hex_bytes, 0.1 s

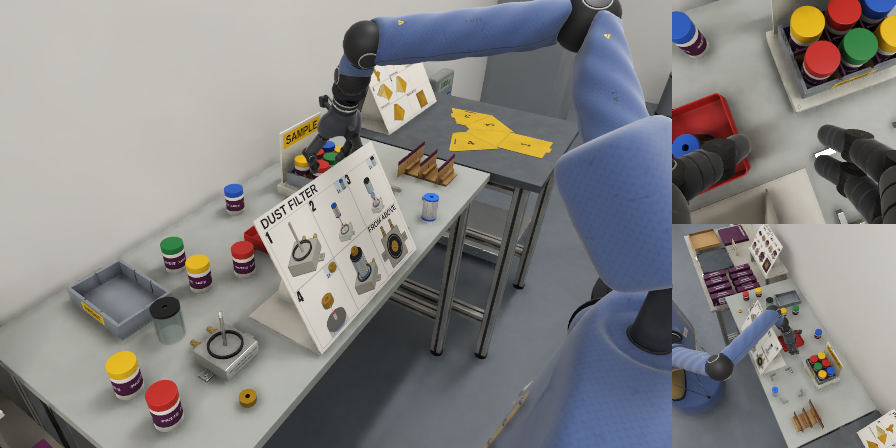R -11 589 1138, -19 94 29, 84 1 54, 60, tips 0 -42 176, 15 40 178, -15 40 178. Base. Camera 774, 1 56 83, 100 -1 0

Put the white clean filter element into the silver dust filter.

81B92C7EB80680E7E59B4800800800800800800800800800800800800
